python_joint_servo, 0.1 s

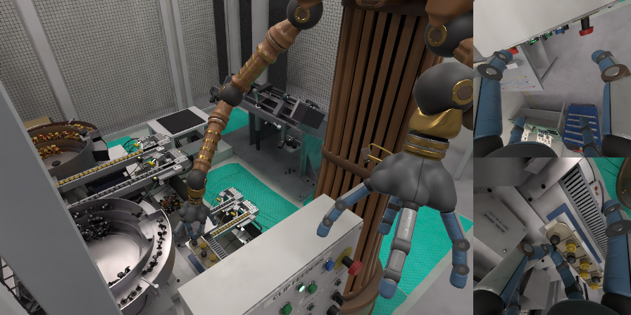R joints 60 42 -108 71 38 -51 -60, 666 -318 170, 23 2 -97, -6 100 0, 1, tips 0 -11 178, 127 0 172, 0 10 178, -127 0 171. L joints 71 72 -73 124 61 -101 63, 672 413 762, 39 10 -92, -85 -35 -40, 195, tips 0 110 179, 110 0 179, 0 -110 179, -110 0 179. Torso joints 630. Base. Camera 1075 503 1220, -52 -62 -58, -75 66 -5
right.servo_j([1.053, 0.740, -1.882, 1.232, 0.669, -0.893, -1.056])
right.gripper.move(0.001)
right.move_thumb(0.000, -0.011, 0.178)
right.move_index(0.127, 0.000, 0.172)
right.move_middle(0.000, 0.010, 0.178)
right.move_ring(-0.127, 0.000, 0.171)
left.servo_j([1.243, 1.249, -1.276, 2.158, 1.067, -1.765, 1.107])
left.gripper.move(0.195)
left.move_thumb(0.000, 0.110, 0.179)
left.move_index(0.110, 0.000, 0.179)
left.move_middle(0.000, -0.110, 0.179)
left.move_ring(-0.110, 0.000, 0.179)
torso.move(0.630)
base.move(0.000, 0.000, 0.000)

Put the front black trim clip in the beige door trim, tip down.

right.servo_j([1.048, 0.736, -1.880, 1.220, 0.669, -0.885, -1.059])
right.gripper.move(0.000)
right.move_thumb(0.000, -0.009, 0.177)
right.move_index(0.128, 0.000, 0.171)
right.move_middle(0.000, 0.006, 0.176)
right.move_ring(-0.128, 0.000, 0.171)
